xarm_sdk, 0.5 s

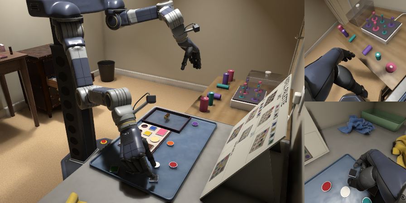R 604 -562 40, 48 14 -87, 29 -96 1, 21, tips 15 22 124, 16 72 126, 6 43 74, -10 40 66, -21 39 60. L 584 4 182, 7 -22 -97, -47 -87 16, 96, tips 15 12 123, 21 -106 124, 4 -106 125, -13 -107 122, -28 -104 102. Base. Camera 794 -1065 529, -32 84 -44, 93 36 1
right.set_servo_cartesian([603.8, -561.5, 39.8, 179.4, -30.0, 17.0])
right.set_gripper_position(182)
right.move_thumb(15.5, 22.2, 124.5)
right.move_index(15.7, 72.1, 125.9)
right.move_middle(5.8, 43.4, 74.2)
right.move_ring(-9.7, 40.2, 66.0)
right.move_little(-20.9, 39.2, 59.7)
left.set_servo_cartesian([583.8, 4.2, 182.3, 170.7, -9.3, -26.9])
left.set_gripper_position(850)
left.move_thumb(15.0, 12.0, 123.1)
left.move_index(21.1, -105.7, 124.2)
left.move_middle(4.0, -106.2, 125.3)
left.move_ring(-12.6, -106.9, 121.6)
left.move_little(-28.2, -104.4, 102.2)
base.move(0.0, 0.0, 0.0)

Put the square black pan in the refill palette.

right.set_servo_cartesian([607.1, -567.7, 35.8, 179.3, -30.2, 17.7])
right.set_gripper_position(185)
right.move_thumb(15.6, 21.7, 124.5)
right.move_index(15.6, 72.4, 125.9)
right.move_middle(5.7, 43.4, 74.3)
right.move_ring(-9.8, 40.2, 66.1)
right.move_little(-21.0, 39.2, 59.3)
left.set_servo_cartesian([583.6, 4.9, 182.4, 170.6, -9.3, -26.9])
